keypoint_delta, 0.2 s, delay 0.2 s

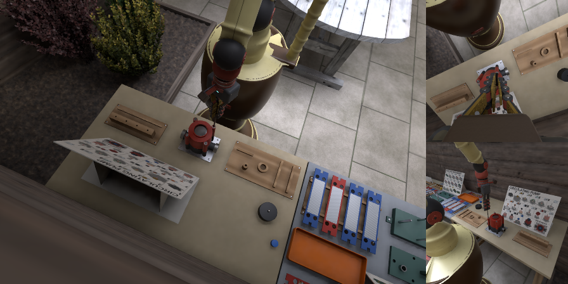R 78 732 453, -1 100 -1, 71 0 -70, 4. Base. Camera 1756, 8 91 42, 100 -8 0

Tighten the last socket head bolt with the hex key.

R502502496513501505486501500 B500500500
